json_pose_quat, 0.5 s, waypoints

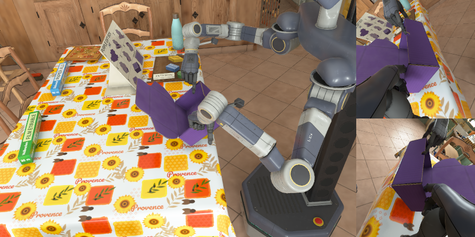R 487 -168 897, 1 -4 -100, 17 98 -3, 62, tips 15 2 124, 18 114 118, 6 44 75, -10 40 66, -21 40 60. L 471 170 888, -1 1 -100, -27 96 1, 61, tips 15 -3 124, 18 -115 118, 6 -44 75, -10 -40 66, -21 -39 59. Base. Camera 536 952 1593, 3 -78 -62, -100 3 -8
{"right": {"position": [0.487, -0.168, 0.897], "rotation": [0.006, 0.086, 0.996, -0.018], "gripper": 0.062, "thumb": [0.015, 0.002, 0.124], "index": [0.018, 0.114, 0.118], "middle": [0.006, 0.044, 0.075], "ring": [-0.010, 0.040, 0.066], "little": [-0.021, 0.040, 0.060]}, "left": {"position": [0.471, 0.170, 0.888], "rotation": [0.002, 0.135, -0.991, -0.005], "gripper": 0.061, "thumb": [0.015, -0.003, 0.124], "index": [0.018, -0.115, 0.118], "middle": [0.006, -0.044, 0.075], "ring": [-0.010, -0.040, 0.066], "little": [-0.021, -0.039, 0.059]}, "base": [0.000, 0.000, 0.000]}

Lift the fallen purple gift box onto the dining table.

{"right": {"position": [0.482, -0.269, 0.899], "rotation": [0.021, 0.340, 0.939, 0.051], "gripper": 0.049, "thumb": [0.015, 0.003, 0.124], "index": [0.015, 0.090, 0.126], "middle": [0.006, 0.043, 0.075], "ring": [-0.010, 0.040, 0.067], "little": [-0.022, 0.040, 0.059]}, "left": {"position": [0.449, 0.244, 0.913], "rotation": [0.033, 0.422, -0.874, 0.241], "gripper": 0.048, "index": [0.015, -0.090, 0.125], "middle": [0.006, -0.044, 0.076]}}
